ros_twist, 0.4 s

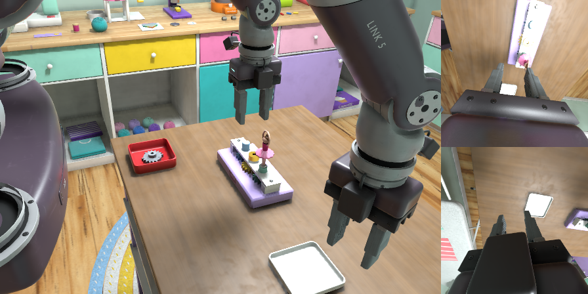R 488 -262 210, -1 1 -100, -35 94 1, 42. L 523 117 211, 1 -1 -100, 100 0 1, 45. Base. Camera 177 -524 594, 33 77 -54, 93 -38 3

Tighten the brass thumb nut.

right_twist: {linear: {x: 0.000, y: 0.000, z: 0.000}, angular: {x: 0.00, y: 0.00, z: 0.00}}
right_gripper: {position: 0.042}
left_twist: {linear: {x: -0.214, y: 0.031, z: 0.040}, angular: {x: 0.00, y: 0.00, z: 0.00}}
left_gripper: {position: 0.045}
cmd_vel: {linear: {x: 0.000, y: 0.000}, angular: {z: 0.000}}
